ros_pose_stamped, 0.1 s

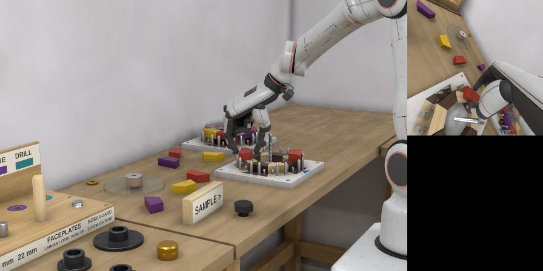R 584 -218 69, 9 -23 -97, 92 38 -1, 23, tips 21 36 177, 22 98 178, 10 63 92, -14 61 81, -31 59 73. Base. Camera -227 1308 503, 52 -83 -22, -85 -53 -1
pose: {position: {x: 0.5844, y: -0.2184, z: 0.0694}, orientation: {x: 0.551, y: 0.825, z: -0.072, w: 0.102}}
gripper: {position: 0.0234}
thumb: {thumb_x: 0.0211, thumb_y: 0.0361, thumb_z: 0.1766}
index: {index_x: 0.0217, index_y: 0.0982, index_z: 0.1781}
middle: {middle_x: 0.0095, middle_y: 0.0634, middle_z: 0.0916}
ring: {ring_x: -0.0141, ring_y: 0.0606, ring_z: 0.0807}
little: {little_x: -0.0314, little_y: 0.0589, little_z: 0.0733}
base: {forward: 0.0000, left: 0.0000, turn_left: 0.000}

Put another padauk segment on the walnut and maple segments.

pose: {position: {x: 0.5843, y: -0.2190, z: 0.0805}, orientation: {x: 0.551, y: 0.825, z: -0.072, w: 0.102}}
gripper: {position: 0.0266}
thumb: {thumb_x: 0.0213, thumb_y: 0.0329, thumb_z: 0.1766}
index: {index_x: 0.0217, index_y: 0.0998, index_z: 0.1781}
middle: {middle_x: 0.0085, middle_y: 0.0630, middle_z: 0.1001}
ring: {ring_x: -0.0141, ring_y: 0.0572, ring_z: 0.0874}
little: {little_x: -0.0309, little_y: 0.0564, little_z: 0.0799}
base: {forward: -0.0001, left: -0.0002, turn_left: 0.000}
